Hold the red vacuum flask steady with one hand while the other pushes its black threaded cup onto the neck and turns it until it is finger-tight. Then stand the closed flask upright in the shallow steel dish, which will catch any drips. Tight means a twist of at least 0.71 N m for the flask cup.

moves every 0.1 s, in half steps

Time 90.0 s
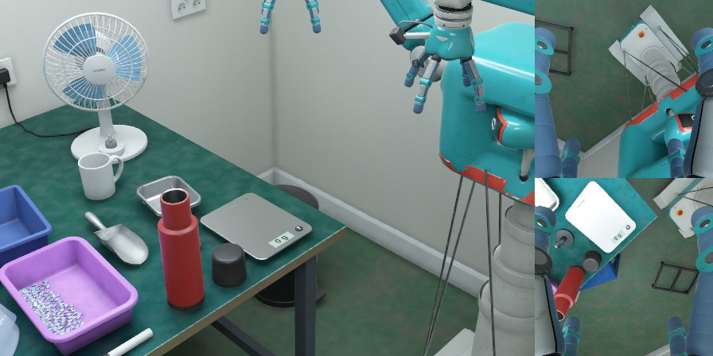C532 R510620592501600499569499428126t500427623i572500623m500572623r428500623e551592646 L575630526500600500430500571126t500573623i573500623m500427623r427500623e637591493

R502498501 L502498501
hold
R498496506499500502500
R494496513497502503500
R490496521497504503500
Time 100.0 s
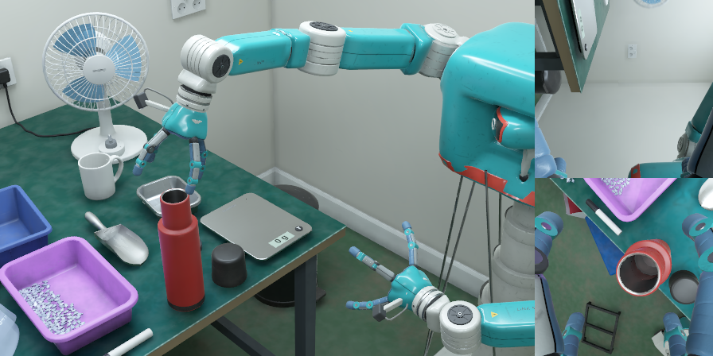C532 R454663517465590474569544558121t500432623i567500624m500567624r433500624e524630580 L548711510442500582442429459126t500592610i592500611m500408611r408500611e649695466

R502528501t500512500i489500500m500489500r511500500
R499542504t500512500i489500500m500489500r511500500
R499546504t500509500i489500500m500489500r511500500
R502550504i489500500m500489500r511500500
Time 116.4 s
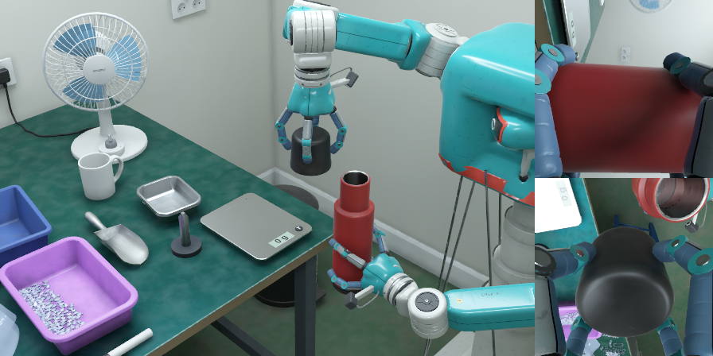C532 R520654522500600501486501401065t500462622i539500623m500540623r460500623e521622591 L537713522442497582439436454087t500549624i557500624m500449624r440500624e637695477

R582500479498472499500t500530488i454504476m498451473r547504475 Li450512491r548512494
R570504484498484499500i454504476m498451473r547504475 Li450512491r548512494
R550502488i454504476m498451473r547504475 Li450512491r548512494
R526500494500500500500i454504476m498451473r547504475 Li450512491r548512494
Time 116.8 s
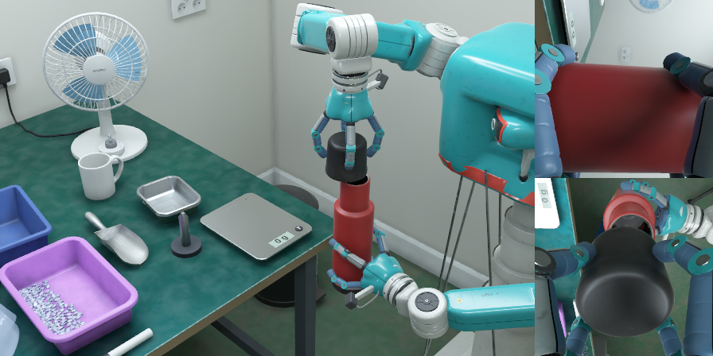C532 R535655518501600500500500400065t500462622i539500623m500540623r460500623e523622586 L537713522442497582439436454087t500549624i557500624m500449624r440500624e637695477

R510498501i454504476m498451473r547504475 Li450512491m500540491r548512494
R503496503i455504476m498451473r547504475 Li450512491r548512494
Ri455504476m498451473r547505474 Li450512490r548513493
Ri455504476m498451473r547505474 Li450512491r548513494
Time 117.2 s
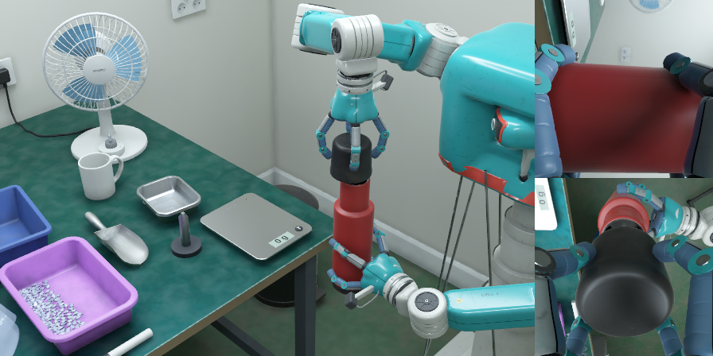C532 R536655518501600501500501400065t500462622i539500623m500540623r460500623e523622586 L537713522442497582439436454087t500549624i557500624m500449624r440500624e637695477

R505500504i455505476m498451473r547505474 Li450513491r548513494
R505502507i455505476m498451473r547505474 Li451513491r548513494
R506504508i455505476m498451473r547505474 Li451513491r548513494
R508504507i455505476m498451473r547505474 Li451513491r548513494
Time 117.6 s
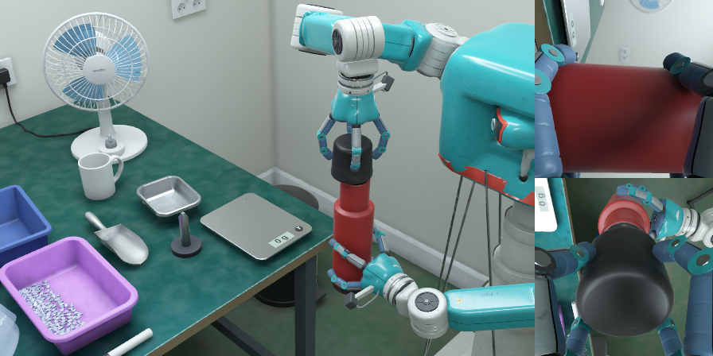C532 R536656519501600501500501400065t500462622i539500623m500540623r460500622e523623587 L537713522442497582439436454087t500549624i557500624m500449624r440500624e637695477

R508504507i455505476m498451473r547505474 Li451513491r548513494
R508504507i455505476m498451473r547505474 Li451513491m500539492r548513494
R508504507t500529488i455505476m498451473r547505474 Li451513491r548513494
R508504507i455505476m498451473r547505474 Li451513491r548513494
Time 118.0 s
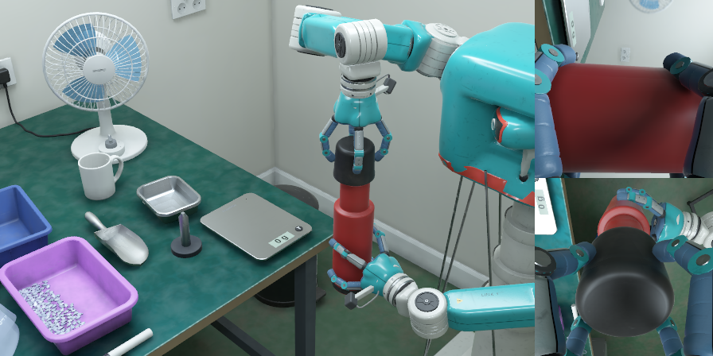C532 R538658520501600501500501400065t500462622i539500623m500540623r460500622e522624588 L537713522442497582439436454087t500549624i557500624m500449624r440500624e637695477

R508504507t500529489i455505477m498451473r547505474 Li451513491r548513494
R505504507i455505477m498451473r547505474 Li451514491r548513494
R503506505i455505477m498451473r548505474 Li451514491r548513494
R502508501i455506477m498451473r548506474 Li451514491r548513494
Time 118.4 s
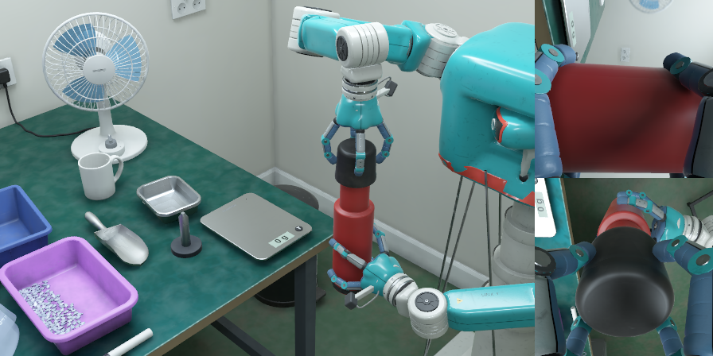C532 R538660521501600501500501400065t500462622i539500623m500540623r460500622e522624589 L537713522442497582439436454087t500549624i557500624m500449624r440500624e637695477

R502506501i455506477m498451473r548506474 Li451514491r548513494
R503506503i455506477m498451473r548506474 Li451514491r548513494
R503506503i455506477m498451473r548506474 Li451514491r548513494
R502506501i455506477m498451473r548506474 Li451514491r548513494
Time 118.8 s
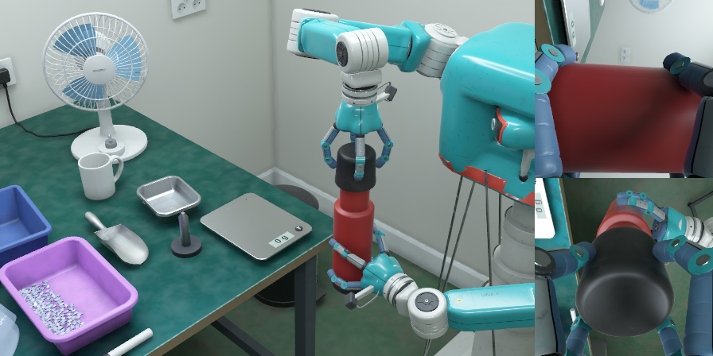C532 R538662521501600501500501400065t500462622i539500623m500540623r460500622e521626589 L537713522442497582439436454087t500549624i557500624m500449624r440500624e637695477

Rt500528490i455506477m498451473r548506474 Li451515490r548513493
Ri455506477m498451473r548506474 Li451515490r548513493
R503498503499500502500i455506477m498451473r548506474 Li451515491r548513494
Ri455506477m498451473r548506474 Li451515491r548513494
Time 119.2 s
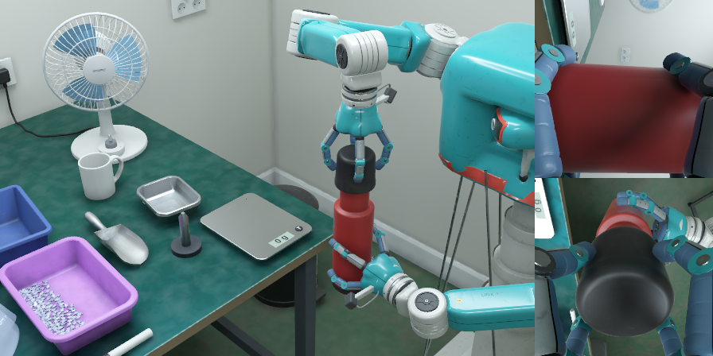C532 R538663520501600500500500400065t500462622i539500623m500540623r460500622e521626589 L537713522442497582439436454087t500549624i557500624m500449624r440500624e637695477

R502496501i455506477m498451473r548506474 Li451515491r548513494
R502498501i455506477m498451473r548506474 Li451515491r548513494
R503510503i455506477m498451473r548506474 Li451515491r548513494
R503524503i455507477m497451473r548506473 Li451514491r548513494
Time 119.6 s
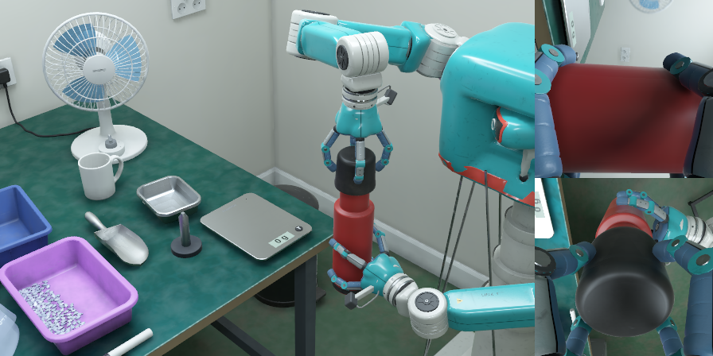C532 R538664520501600500500500400065t500462622i539500623m500540623r460500622e521627589 L537713522442497582439436454087t500549624i557500624m500449624r440500624e637695477

R502530501i455507477m497451473r548506473 Li451514491r548513494
R502532501i456507477m497451473r548507473 Li451514491r548513494
R503528503i456507477m497451473r548507474 Li451514491r548513494
R503522503500504500500t500527490i456507477m497451473r548507473 Li451514491r548513494
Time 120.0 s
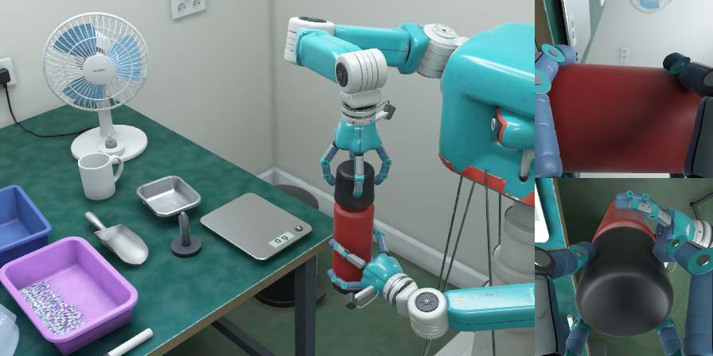C532 R538671521501600500500500400065t500462622i539500623m500540623r460500622e519630589 L537713522442497582439436454087t500549624i557500624m500449624r440500624e637695477

R503514503500530500500i456507477m497451473r548507473 Li451514491r548513494
R503506500500560500500i456507477m497451473r548507473 Li451514491r548513494
R502502501502580501500i456507477m497452473r548507473 Li451514491r548513494
R502500501500590503500i456507477m497451473r548507473 Li452514491r548513494
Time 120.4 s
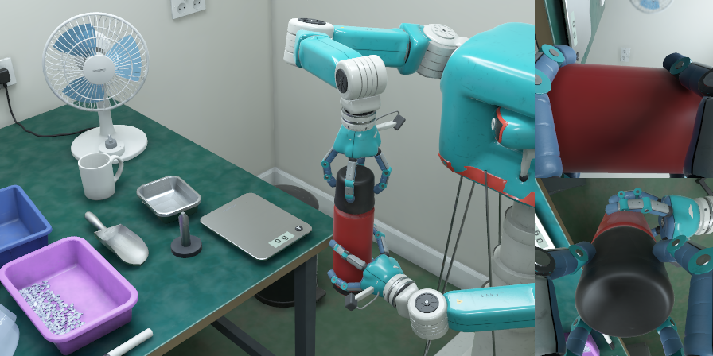C532 R538673520501600500462501407065t500461622i539500623m500540623r460500622e519631590 L537713522442497582439436454087t500549624i557500624m500449624r440500624e637695477

R502500501499596502500i456507478m497452474r548507474 Li452514491r548513494
R502500501500596500500i456507478m497452474r548507474 Li452514491r548513494
R502500501500596500500t500527491i456507478m497452474r548507474 Li452514491r548513494
R503500500499596502500i456508478m497452474r548507474 Li452514491r548513494
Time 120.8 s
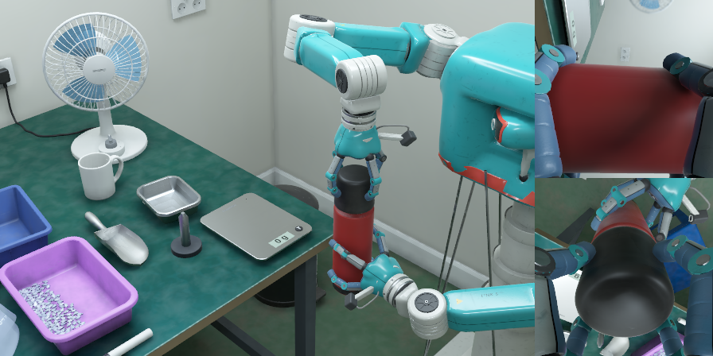C532 R538673520501600500411501455065t500461622i539500623m500540623r460500622e520629590 L537713522442497582438436454087t500549624i557500624m500449624r440500624e637695477

R503502500499594502500i456508478m497452474r548507474 Li452514491r548513494
R502502501500596500500i456508478m497452474r548507474 Li452514491r548513494
R502500501500596500500i456508478m497452474r548507474 Li452514491r548513493
R502500501499596502500i456508478m497452474r548508474 Li452514491r548513493
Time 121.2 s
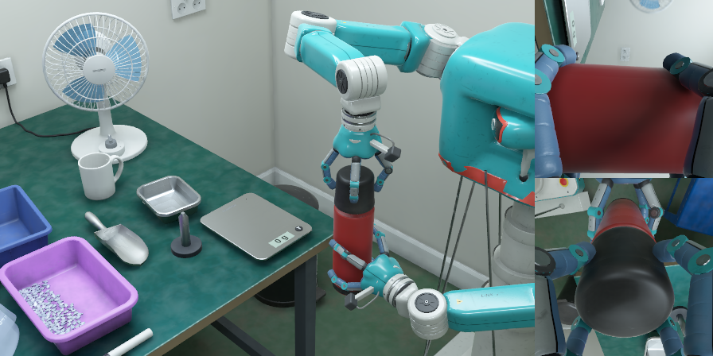C532 R538673520501600501403501524065t500461622i539500623m500540622r460500622e520627590 L537713522442497582438436454087t500549624i557500624m500449624r440500624e637695477

R503500500499594502500i456508478m497452474r548508474 Li452514491r548513493
R503500500499596502500t500526491i456508478m497452474r548508474 Li452514491r548513494
R500500500499596502500i456508478m497452474r547508474 Li452514491r548513494
R500500500499596502500i456508478m497452474r547508474 Li452514491r548513494
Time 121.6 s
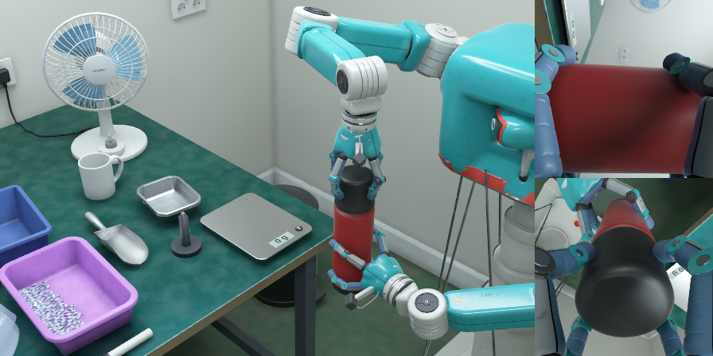C532 R538674520501600501442499582065t500461622i539500623m500540622r460500622e521625590 L537713522442497582439436454087t500549624i557500624m500449624r440500624e637695477

R502500501499594502500i456508478m497452474r547508475 Li452514491r548513493
R502500501499596502500i456508478m497452474r546508475 Li452514491r548513493
R502500501497596503500i456508478m497452474r547508475 Li452514491r548513493
R500502503497596503500i456508478m497452474r547508475 Li452514491r548513493
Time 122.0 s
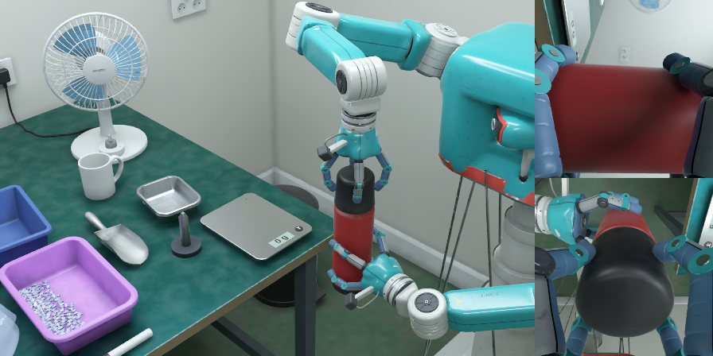C532 R538674520501600501510499600065t500461622i539500623m500540622r460500622e521623590 L537713522442497582439436454087t500549624i557500624m500449624r440500624e637695477

R500500503499594502500i456509478m497452475r547508475 Li452514491r548513493
R499500502499594502500i456509478m497453475r547508475 Li452514491r548513493
R500500500497596503500i456509478m497453475r547508475 L502492501500500500500i452514491r548513493
R502500501497596503500i457509478m497453475r547508475 Li452514491r548513493
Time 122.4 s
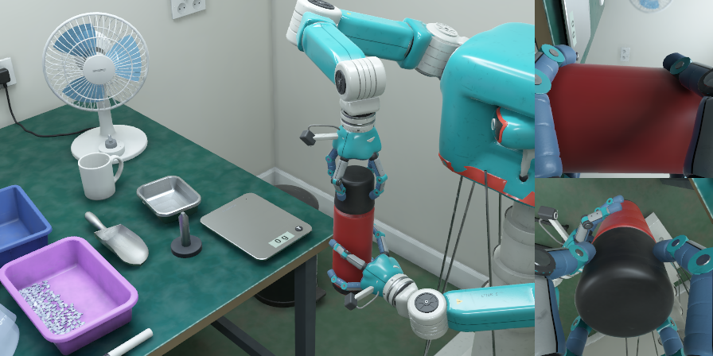C532 R538674520501600501572499569065t500461622i539500623m500540622r460500622e522621591 L537713522443497582439436454087t500549624i557500624m500449624r440500624e637695477

R500500503499596502500i457509478m496453475r547508474 Li452514491r548513493
R500500503499596502500i457509478m496453475r547509474 Li452514491r548513493
R500500503500596503500i457509478m496453475r547509474 Li452514491r548513493
R502500501500596503500i457509478m496453475r547509474 Li452514491r548513493
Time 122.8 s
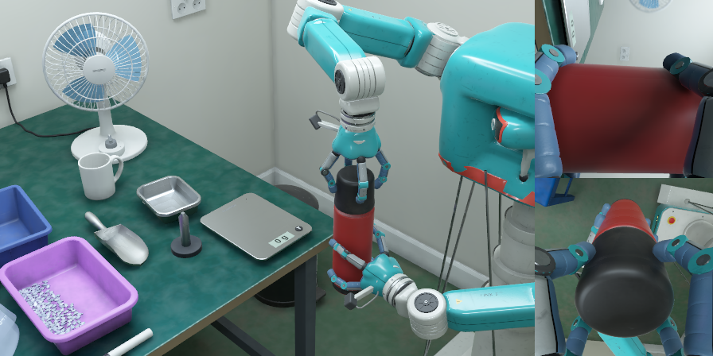C532 R538674520501600501600498505065t500461622i539500623m500540622r460500622e523619591 L537713522443497582438436454087t500549624i557500624m500449624r440500624e637695477

R502500501499596504500t500525492i457509478m496453475r547509474 Li452514491r548513493
R502502501497594503500i457509478m496453475r547509474 Li452514491r548513493
R500500503499592502500i457509478m496453475r547509474 Li452514491r548513493
R500500503500584503500i457509479m496452475r547509474 Li452514491r548513493
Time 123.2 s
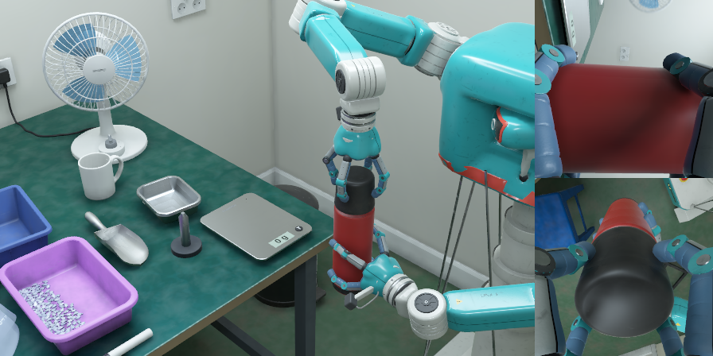C532 R538674520501600500580499439065t500461622i539500623m500540622r460500622e524616591 L537713522443497582439436454087t500549624i557500624m500449624r440500624e637695477

R502500501500574503500i457509479m496452475r547509474 Li452514491r548513493
R503500503499564502500i457510479m496452475r547509474 Li452514491r548513493
R503502503499556502500i457510478m496452474r547509473 Li452514491r548513493
R504502501502548501500i457510479m496452475r547509474 Li452514491r548513493
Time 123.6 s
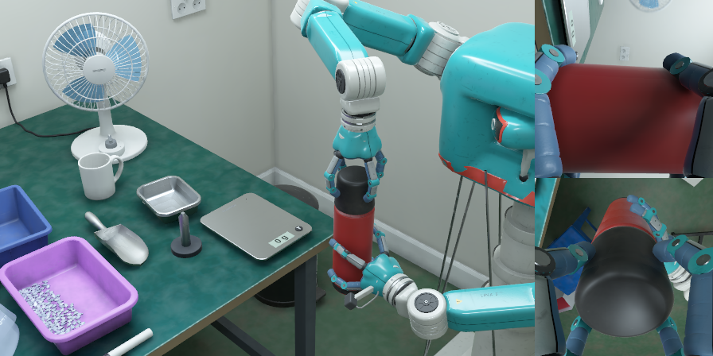C532 R538674521501600500542500409065t500461622i539500623m500540622r460500622e525614592 L537713522443497582438436454087t500549624i557500624m500449624r440500624e637695477

R504500501502542501500i457510478m496452474r547509474 Li452514491r548513493
R503496503499538502500i457510478m496452474r546509475 Li452514491r548513493
R502500504499534502500i457510478m496452474r546510475 Li452514491r548513494
R497502503499530502500i457510478m496452474r546510475 Li453514491r548513494
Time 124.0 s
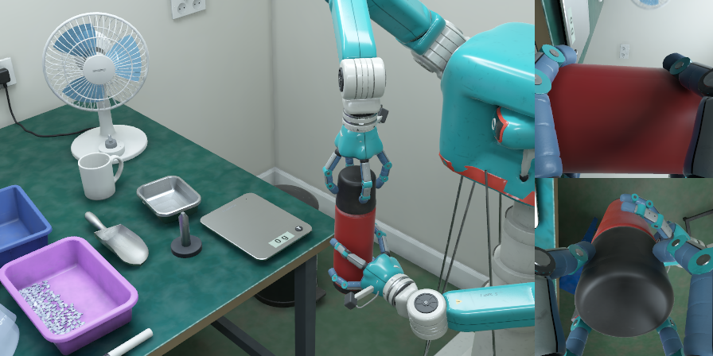C532 R539674521501600500516500401065t500461622i539500623m500540622r460500622e540594588 L537713522444496583438436455087t500549624i556500624m500448624r440500623e637695478

R500502500502522501500i457510479m496452474r546510476 Li453514491r548513494
R503496503500500500500i457510479m496452474r546510476 L503496503500500500500i453514491r548513493
Rt500524492i457510478m496452473r546510475 Li453514491m499540492r548513493
Ri457510478m496453475r548509473 Li453514491m499539492r548513493
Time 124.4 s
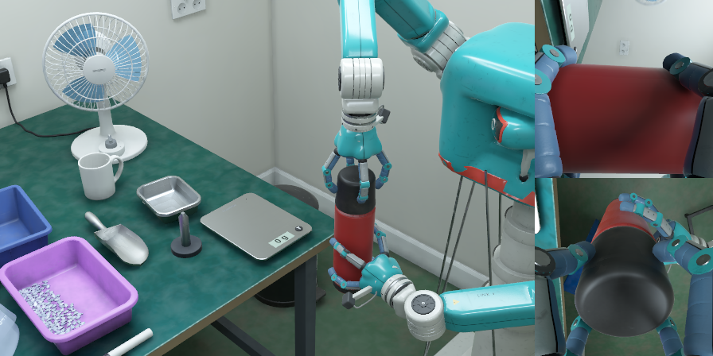C532 R538674521501600500513500401065t500461622i539500623m500540622r460500622e544591587 L537713522445496584437436456087t500549624i556500624m500448624r440500623e636694478

Ri457510478m496453475r548510473 Li453514491m499539492r548513493
Ri457510479m496452474r547510474 Li453514491m499539492r548513493
Rt500522494i458507481m498455478r545507477e489508504 Li453514491m499539492r548513493
R502496501499500502500t500510498i480505495m498477494r522503494 Li453514491m499539492r548513493
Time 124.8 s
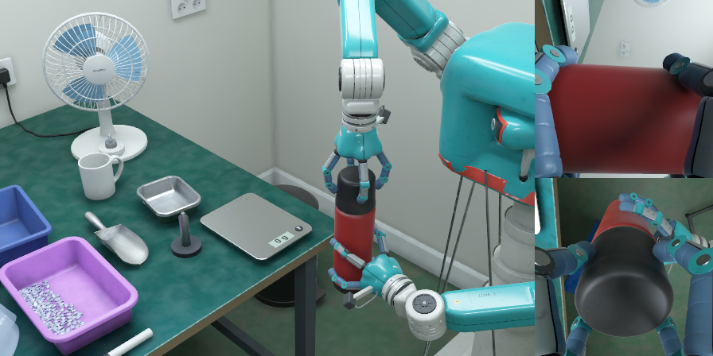C532 R539674521501600501513500401065t500461622i539500623m500540622r460500622e543592587 L537713522445496583437436456087t500549624i556500624m500448624r440500623e636695478

R502496501499498502500t500499500i500500501m500500501r500500501 Li453514491m499539492r548513493
R502496501499498502500t500498500i501500500m500501500r499500500 Li453514491m499539492r549513493
R502496501499498502500t500497500i502500500m500502500r498500500 Li453514491m499539492r549513493
R502496501499494502500t500497500i503500500m500503500r497500500 Li453514491m499539492r549513493
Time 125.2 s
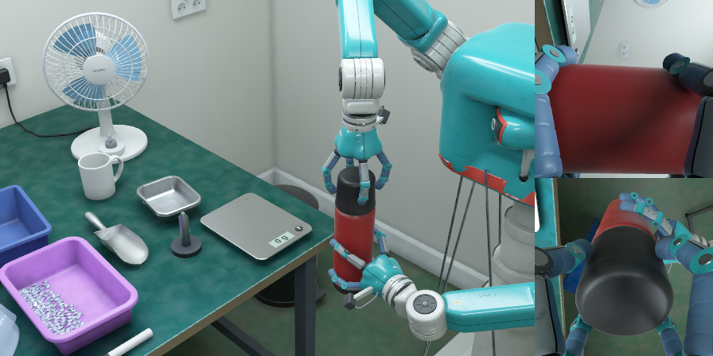C532 R538674521501600500514500401071t500458623i542500623m500543623r458500623e543592588 L537713522444496583438436455087t500549624i556500624m500448624r440500623e636695478

R503496503499488502500t500491500i509500500m500509500r491500500 Li453514491m499539492r549513493
R503498503496476502500t500489500i513500500m500512500r489500500 Li454514491m499539492r549513493
R504498501493464505500i510500500m500509500 L502494501i454514491m499539492r549513493
R503498503495458506500i505500500 Li454514492m499539492r549513493
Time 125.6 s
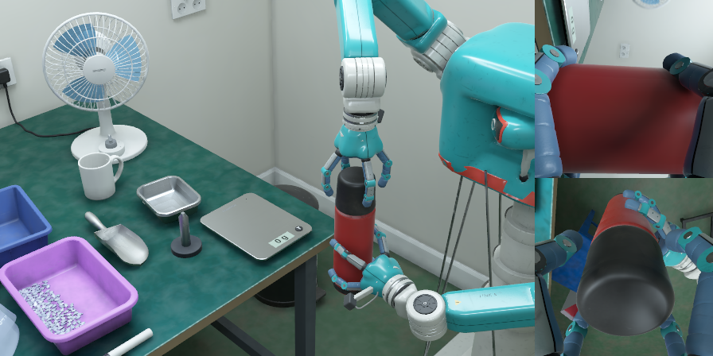C532 R538674521499600497532498405091t500448623i553500623m500553623r448500623e542593589 L537713522444496583438436455087t500549624i556500624m500448624r440500623e637695478

R502496501495454506500m500501500 Li454514492m499539492r549513493
R502498501493454508500t500499501 Li454514492m499539492r549513493
R503498503493454508500 Li454514492m499539492r549513493
R503498503495454509500 Li454514492m499539492r549513493
